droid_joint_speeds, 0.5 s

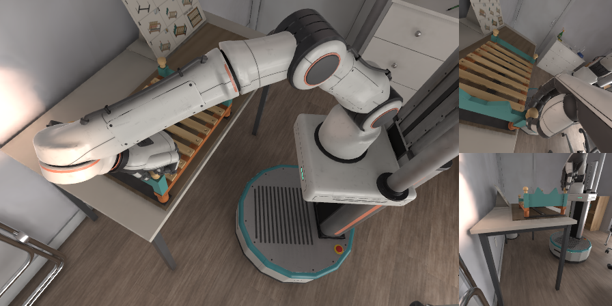R joints -24 46 63 -63 131 108, 618 163 989, 1 0 -100, -65 -76 -1, 24, tips 22 43 177, 34 88 178, 9 89 178, -14 58 81, -31 59 74. Torso joints 542. Base. Camera 460 499 1617, -5 -54 -84, -100 -2 8

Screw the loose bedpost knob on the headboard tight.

[0.06, 0.09, -0.16, 0.00, 0.24, 0.09, 0.77, -0.002, -0.025, 0.005, 0.002, 0.016, 0.002, 0.000, 0.017, 0.004, 0.000, -0.002, 0.004, -0.001, -0.001, 0.003, 0.000, 0.000, 0.000, 0.000]
